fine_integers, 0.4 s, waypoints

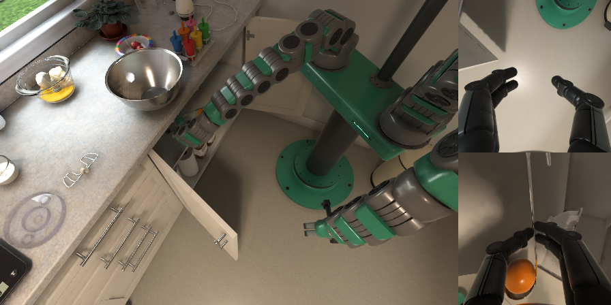R 737 -434 415, -12 -86 -50, 10 -51 85, 0, tips 0 -9 145, 12 6 146, -12 6 146. L 478 374 564, -10 -13 -99, -91 42 4, 55, tips 0 36 145, 12 -36 147, -12 -35 146. Camera 804 401 1395, -19 -46 -87, -90 43 -4
73701,-43411,41533,20984,377,-1827,0,0,-900,14530,1152,608,14555,-1151,609,14599,47797,37393,56378,16129,-25147,821,5486,0,3647,14515,1151,-3563,14665,-1152,-3536,14631

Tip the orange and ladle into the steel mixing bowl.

72259,-43827,42894,20206,-1060,-1355,0,0,1106,13496,1152,-792,13855,-1152,-1191,13699,47792,37404,56383,16127,-25148,821,5525,0,3664,14518,1152,-3583,14629,-1151,-3557,14632
